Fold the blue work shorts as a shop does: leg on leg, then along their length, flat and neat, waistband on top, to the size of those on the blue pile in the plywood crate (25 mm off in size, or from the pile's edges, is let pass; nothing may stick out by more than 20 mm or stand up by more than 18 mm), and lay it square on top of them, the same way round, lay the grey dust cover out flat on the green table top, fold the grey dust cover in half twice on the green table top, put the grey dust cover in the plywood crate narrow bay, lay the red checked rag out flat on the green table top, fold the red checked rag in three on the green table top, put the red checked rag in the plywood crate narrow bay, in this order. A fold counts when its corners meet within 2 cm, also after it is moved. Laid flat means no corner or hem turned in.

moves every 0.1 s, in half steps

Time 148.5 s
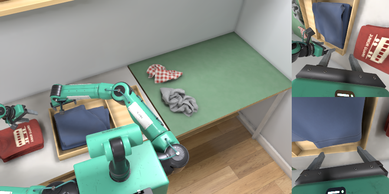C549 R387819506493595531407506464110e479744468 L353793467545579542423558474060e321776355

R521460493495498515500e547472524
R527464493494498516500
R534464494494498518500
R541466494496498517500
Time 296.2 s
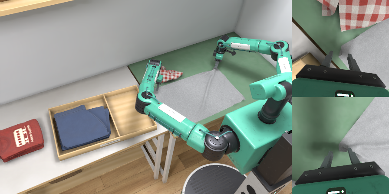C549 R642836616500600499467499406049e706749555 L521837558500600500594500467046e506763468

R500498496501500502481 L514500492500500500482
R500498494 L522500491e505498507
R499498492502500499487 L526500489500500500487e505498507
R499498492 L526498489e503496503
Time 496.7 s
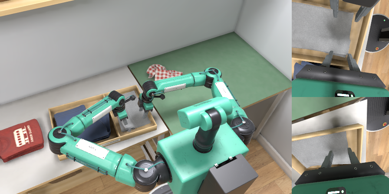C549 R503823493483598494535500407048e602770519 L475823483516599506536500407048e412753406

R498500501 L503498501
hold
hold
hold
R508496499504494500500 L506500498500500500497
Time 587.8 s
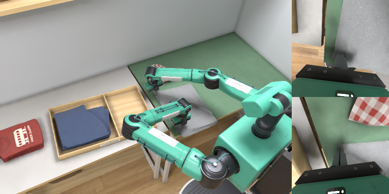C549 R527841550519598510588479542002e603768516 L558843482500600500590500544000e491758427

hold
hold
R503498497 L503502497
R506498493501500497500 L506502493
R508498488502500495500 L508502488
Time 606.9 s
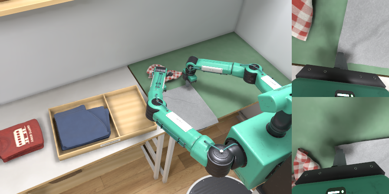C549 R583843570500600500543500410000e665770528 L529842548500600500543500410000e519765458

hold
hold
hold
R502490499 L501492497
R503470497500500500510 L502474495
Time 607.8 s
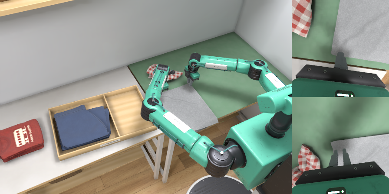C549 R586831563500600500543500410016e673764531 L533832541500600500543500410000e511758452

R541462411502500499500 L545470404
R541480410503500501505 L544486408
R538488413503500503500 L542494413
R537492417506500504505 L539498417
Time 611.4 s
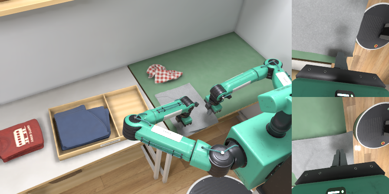C549 R607832501498600505543506410002e693766533 L561836480500600500543500410000e492756425

R497536497492500497500 L498518496
R499536498495500498500 L501520497
R502534499 L502518499
R502528499 L502516499
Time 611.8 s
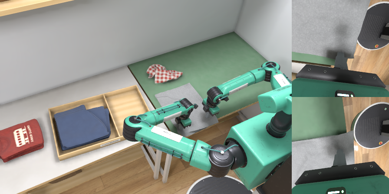C549 R607840500501600500543500410000e692770532 L561841480500600500543500410000e492758425

R501522497 L502514499
R501516497 L501510497
L501504497
hold
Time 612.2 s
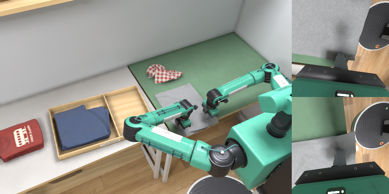C549 R606843500500600500543500410000e692772532 L561843480500600500543500410000e492759425

hold
R503504501 L504504498
R505504502 L507504495
R508504503 L510504494
R510504504 L514504492
R513504505 L518504491
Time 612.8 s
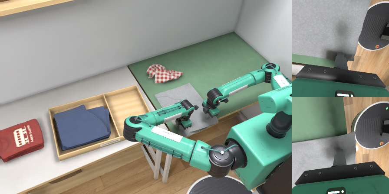C549 R607843500500600500543500410000e693772532 L562843479500600500543500410000e492760426

R515504505 L518504491
R512504504 L516502491
R512504504 L514502492
L511502495
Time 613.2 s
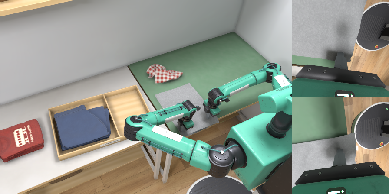C549 R609843501500600500543500410000e695772532 L564843478500600500543500410000e493760427

R510504502 L509502496
hold
hold
hold
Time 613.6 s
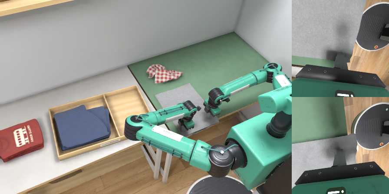C549 R609843501500600500543500410000e695772532 L565843478500600500543500410000e493760427

R504496500 L505496496
R504486500 L505486496
R504472498503500501500 L502474499503500501500
R503460497505500502500e502472504 L502464499505500502500
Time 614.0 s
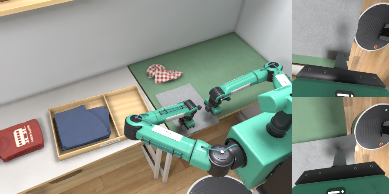C549 R610840502500600501543501410000e696770532 L565839478499600501543501410000e493759427

R508460492509500505500 L502462495508500503500
R512464488511500506500 L505466491511500506500
R519472483513500505500 L505472487513500505500
R521474483513500505500 L507474486513500505500
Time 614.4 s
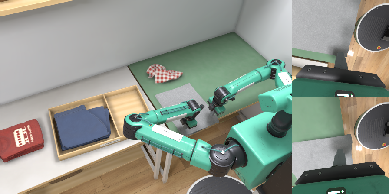C549 R612833500496600508543509410000e698765533 L566834476496600508543509410000e492755426

R519482483 L507482486509500505500
R514488488505500502500 L506488489505500502500
R508494492 L504494494503500501500
hold
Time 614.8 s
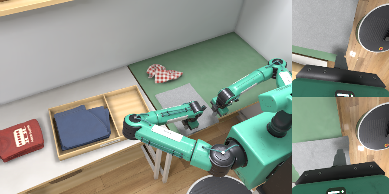C549 R615831497494599512543514411000e699764533 L567831474494599513543514411000e491754425

R501500497
hold
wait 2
B496501500
B483503501
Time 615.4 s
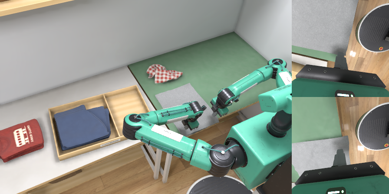C549 R615831497494599512543513411000e699764533 L567831474494599512543514411000e492754424

B468505501
B459507502
B460507502
B472505502
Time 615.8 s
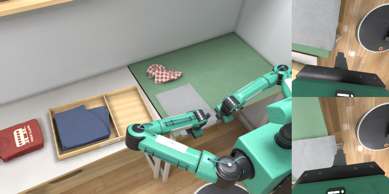C549 R619830481494599513544514411000e702764519 L571830458494599513543514411000e495754409

hold
hold
hold
hold
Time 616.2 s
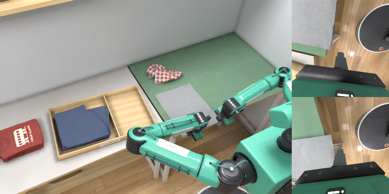C549 R619832480494599512544513411000e703764516 L571832457494599512544513411000e496754406

hold
hold
hold
hold
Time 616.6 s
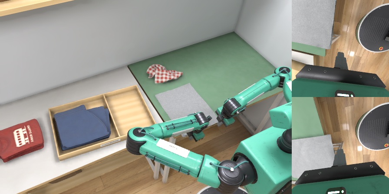C549 R619831479494599512544514411000e703764516 L571831456494599513544514411000e496754406

hold
hold
R509496505500500500510 L500500500506500504510
R518492512501500502511 L496504502514500507500
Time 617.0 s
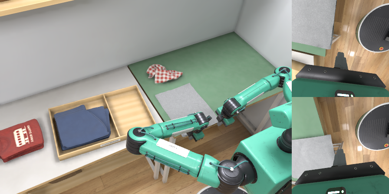C549 R619831480494599512544513411000e704764516 L571831456493599514543515411000e496754406

R529488523503500501500 L493508505522500511500
R537486528503500501508 L492512506530500514507
R542484533503500501500 L490512508532500515500
R542484533503500501507 L490510508533500517507
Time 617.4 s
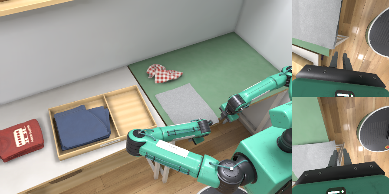C549 R626828486493599514544515411019e714762515 L569833458484593532541536416017e496758406

R542482534503500501500 L490510508535500516500
R542484533503500501508 L492510506535500516507
R543484532504500500500 L492508506535500516500e506530504
R543484532504502500508 L492508506533500517506
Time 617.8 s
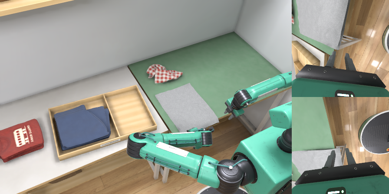C549 R635825493492598516543518412034e726759513 L567836460474580553535559428031e497764406

R542484533503502501500 L490508506533500517500
R542484533503500501505 L492508506533500517506
R538484530503500501500 L493504505530500514500
R532486526503500501503 L493504503526500511500
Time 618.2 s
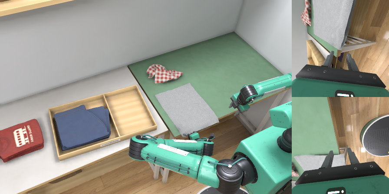C549 R642822499492598518543519412047e738757509 L566837461466565568528576441043e499772407

R523490519503500501500 L494504502521500509500
R516492513 L496502502516500506500
R509496505 Le503502507
L499500498503500501503
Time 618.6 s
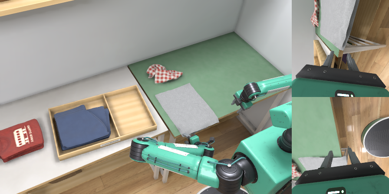C549 R647821503491598519543521412050e743756506 L564838462463553576524585452043e500776407

hold
L501498497
hold
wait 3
Re500490500
